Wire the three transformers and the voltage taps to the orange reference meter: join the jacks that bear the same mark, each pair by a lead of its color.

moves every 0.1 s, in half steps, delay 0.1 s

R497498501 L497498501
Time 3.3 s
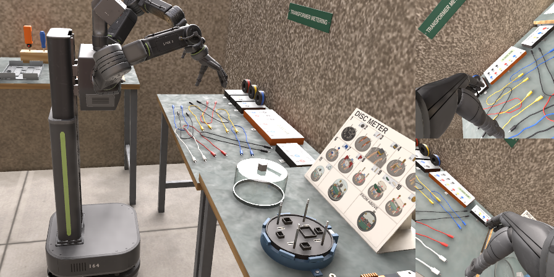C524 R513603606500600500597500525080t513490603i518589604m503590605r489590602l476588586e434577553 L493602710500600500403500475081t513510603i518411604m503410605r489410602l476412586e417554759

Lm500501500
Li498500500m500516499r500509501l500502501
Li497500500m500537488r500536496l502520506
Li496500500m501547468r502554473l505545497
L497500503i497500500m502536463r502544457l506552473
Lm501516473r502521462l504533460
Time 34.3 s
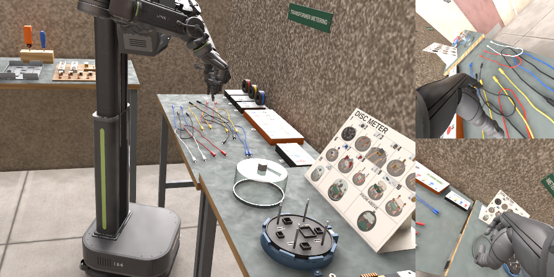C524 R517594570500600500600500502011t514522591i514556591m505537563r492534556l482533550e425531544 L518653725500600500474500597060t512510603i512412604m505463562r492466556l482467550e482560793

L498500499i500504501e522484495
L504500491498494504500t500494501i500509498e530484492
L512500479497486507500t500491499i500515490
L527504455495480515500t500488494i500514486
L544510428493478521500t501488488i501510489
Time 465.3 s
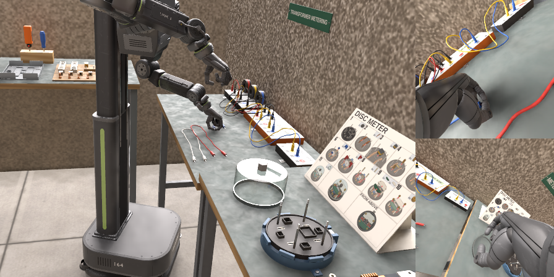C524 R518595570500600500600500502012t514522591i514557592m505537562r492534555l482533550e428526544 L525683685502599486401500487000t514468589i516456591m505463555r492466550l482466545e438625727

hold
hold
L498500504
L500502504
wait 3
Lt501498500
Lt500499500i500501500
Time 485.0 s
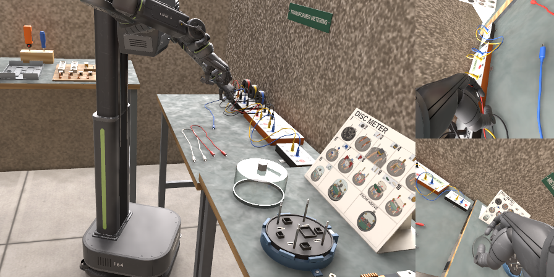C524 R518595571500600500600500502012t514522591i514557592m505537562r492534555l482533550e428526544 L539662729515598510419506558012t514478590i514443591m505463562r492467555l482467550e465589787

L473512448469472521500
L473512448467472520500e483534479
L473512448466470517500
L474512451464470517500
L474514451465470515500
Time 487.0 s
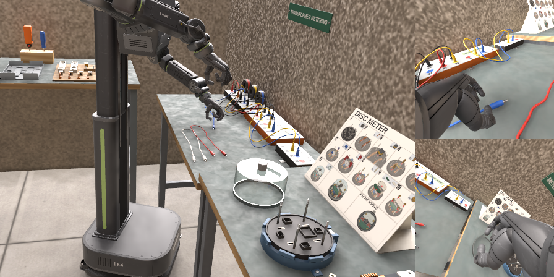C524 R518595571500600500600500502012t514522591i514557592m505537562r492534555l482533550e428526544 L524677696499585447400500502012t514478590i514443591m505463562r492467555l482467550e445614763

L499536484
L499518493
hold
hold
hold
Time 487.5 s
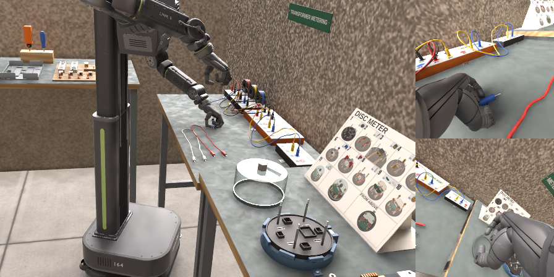C524 R518595570500600500600500502012t514522591i514557592m505537562r492534555l482533550e428526544 L524683692500585447400500501012t515477590i514443591m505463562r492467555l482467550e445618757

Lt500498501i500502501
Lt500495501i501504501
hold
Li500505500
Lt499498500i500505500
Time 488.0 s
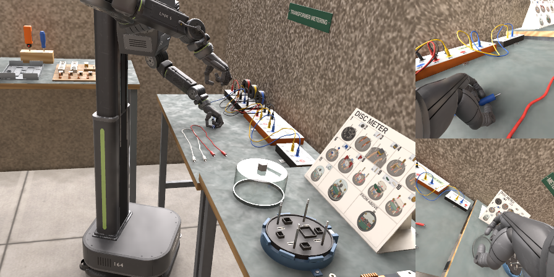C524 R518595570500600500600500502012t514522591i514557592m505537562r492534555l482533550e428526544 L524683692500585447400500501007t515474591i515446592m505463562r492467555l482467550e445618757

Li500505500
Lt499498500i501505500
Lt499502500i500501500
Lt500497498i501504498m500500499
Lt500493497i501507497m500500497r500500498l501500498
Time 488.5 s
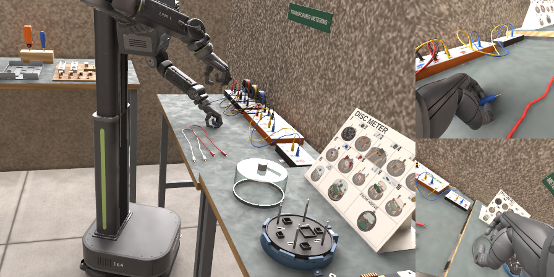C524 R518595570500600500600500502012t514522591i514557592m505537562r492534555l482533550e428526544 L524683692500585447400500501003t515473591i516451592m505463562r492467555l482467550e445618757

Lt500491496i501508496
L499492502t500492497m500500497r500500497
L498482504t500492497m500500497l500500498
L499468502t500493497i501506497r500500498
L499458502t500496499i501504499m500500497r500500498l500500498
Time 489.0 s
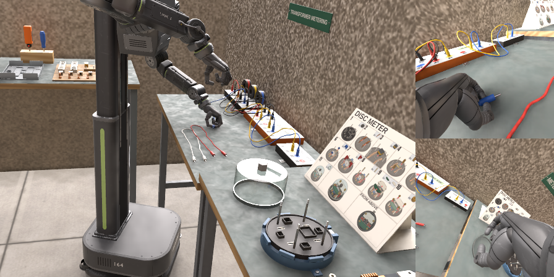C524 R518595570500600500600500502012t514522591i514557592m505537562r492534555l482533550e428526544 L524682692500585447400500501002t515472590i515453591m505463558r492467552l482467547e445618757

L497454501t500497499i501503499r500500498l500500498
L497456501m500500498
L497468501r500499499l500499499
Li500504498l500499499
hold
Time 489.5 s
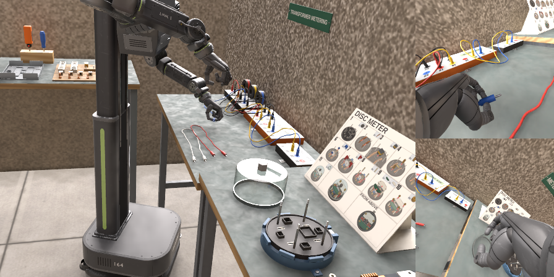C524 R518595570500600500600500502012t514522591i514557592m505537562r492534555l482533550e428526544 L524674692500585447400500501002t515472590i516452592m506463555r492467550l482466545e443616759

hold
Lr499499499
hold
hold
L501500503
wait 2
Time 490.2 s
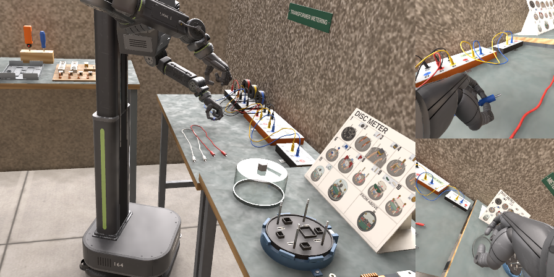C524 R518595570500600500600500502012t514522591i514557592m505537562r492534555l482533550e428526544 L524673692500585447400500501002t515472590i515452592m506463555r491465549l482466544e443616759

hold
L507492508509506500500t501495498i501505497
L517482512516512499500t501493497i502507496
L528474520528518497500m500499499r500499499l500499499
L535470525533522495500t501492496i501508496m500499498
L540470529538526493500
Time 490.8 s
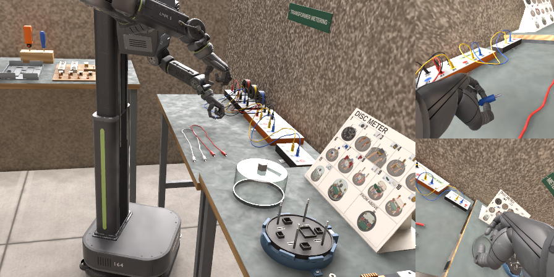C524 R518595570500600500600500502012t514522591i514557592m505537562r492534555l482533550e428526544 L527671694497589454400500506002t515472590i517453591m506463555r491465548l482465544e447615762

L540472529539528491500
L541474530540528490500
L540476529538528489500
L539476531539528487500
L537478530537528486500
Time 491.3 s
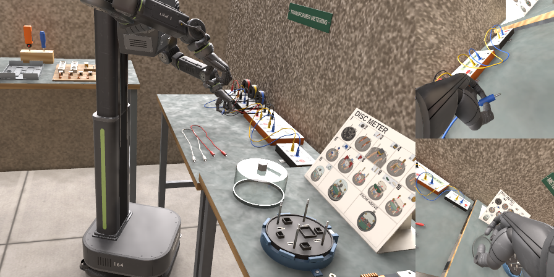C524 R518595570500600500600500502012t514522591i514557592m505537562r492534555l482533550e428526544 L536666701497598482404502526002t515472590i515453591m506462553r491464548l482465543e461612767

L537480530536526483500
L537482530536526483500
L538484528535526481500
L537484530535528481500
L537484530532528477500
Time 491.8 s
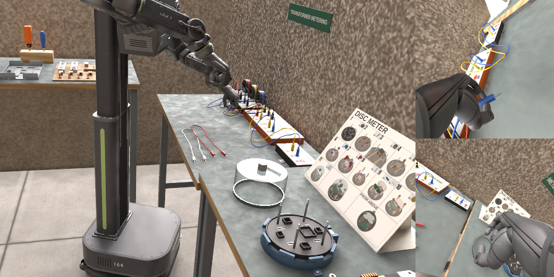C524 R518595570500600500600500502012t514522591i514557592m505537562r492534555l482533550e428526545 L544662708508599509411503546002t515472590i515453591m506462553r491464548l482465543e470609770

L536484532533528476500
L534486531531526475500
L536486532530526472500
L534488531528526471500
L536488532528526471500
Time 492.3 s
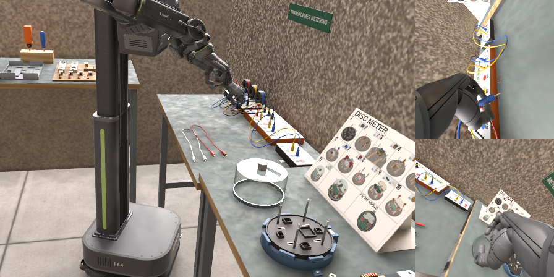C524 R518595571500600500600500502012t514522591i514557592m505537562r492534555l482533550e428526545 L553659715529591529423505564002t515472590i515453591m506462553r491464548l482465543e474605773

L535488534528526469500
L535488534526526468500
L535488534524526467500
L535488534524526467500
L535488534523526464500
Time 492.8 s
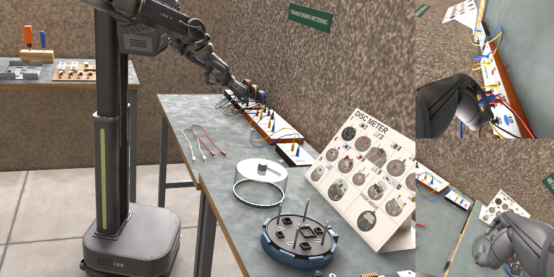C524 R518595571500600500600500502012t514522591i514557592m505537562r492534555l482533550e428526545 L562656722555575537439506579002t515472590i515453591m506462553r491464548l482465543e474602776

L537488534521526463500
L537490534517526462500
L536496536517526464500
L532518532513522466500t500492497i502509495r500499499
L525544527511518472500t500493497i502508496
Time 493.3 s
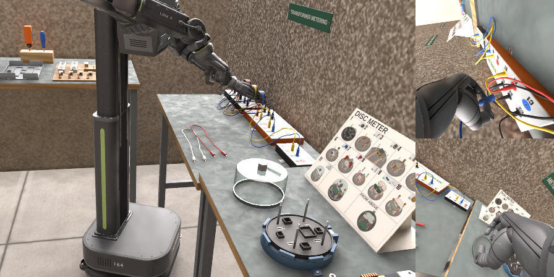C524 R518595571500600500600500502012t514522591i514557592m505537562r492534555l482533550e428526545 L572653729579551533457508590002t515472590i515453591m506462553r491464548l482465543e470604775

L511568518t500492497
L502572510t501490496i501510494
L498552504t502488495i501511493
L503526503t502487494i501513492
L508506510t502492496i501509495l500500499
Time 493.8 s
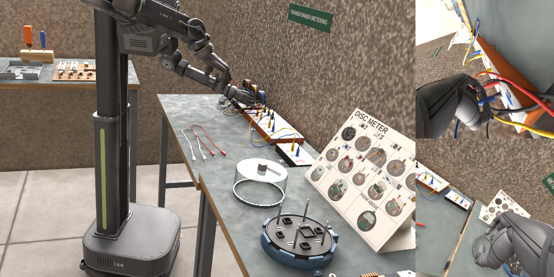C524 R518595570500600500600500502012t514522591i514557592m505537562r492534555l482533550e428526545 L576664733588539528466508594002t514471590i517453591m506462553r491463547l482465543e463619757

L513500515t501493497i502507496
L518498519i501508496
L519498517
L512498512
L503498503
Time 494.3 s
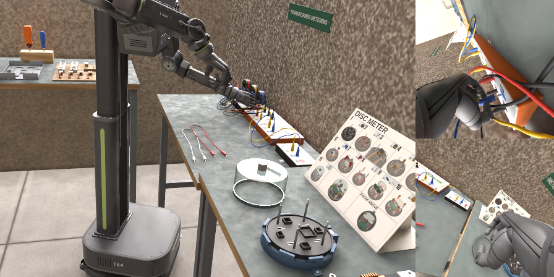C524 R518595571500600500600500502012t514522591i514557592m505537562r492534555l482533550e428526545 L579665736587539529466508594002t515472590i516453592m506462553r491463547l481465542e465619756

L494500499
L491498496
L491498496
hold
hold
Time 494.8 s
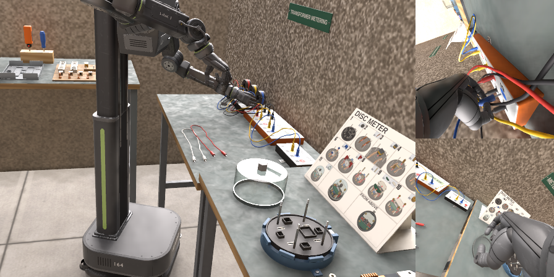C524 R518595571500600500600500502012t514522591i514557592m505537562r492534555l482533550e428526545 L578665736587539529465508593002t515472590i515453592m506462553r491463547l481465542e465619756

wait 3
L498498504
L498500504
L498502504
L497506501
L497508501
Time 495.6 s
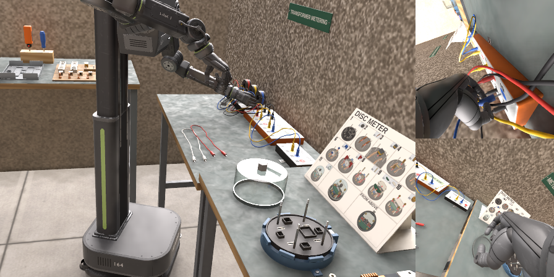C524 R518595571500600500600500502012t514522591i514557592m505537562r492534555l482533550e428526545 L578665736587539529465508593002t515472590i515453592m506462553r491463547l481465542e465619756

L497508501
L499506502
L499504502
hold
hold
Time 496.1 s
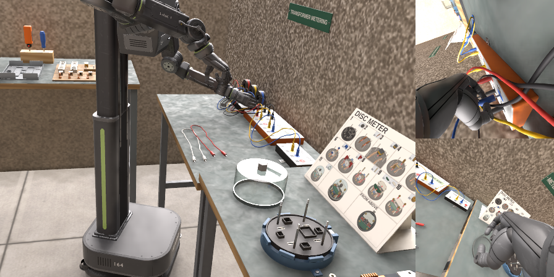C524 R518595570500600500600500502012t514522591i514557592m505537562r492534555l482533550e428526545 L578666736587539529465508593002t515472590i515453592m506462553r491463547l481465542e465620754

Lt501491496i502509495
Lt501489495i502511494
Lt502486493i503514491l501500501
L499502502504502500500t503479487i503520485r500501501
L499504502506502501500t505474481i505525478
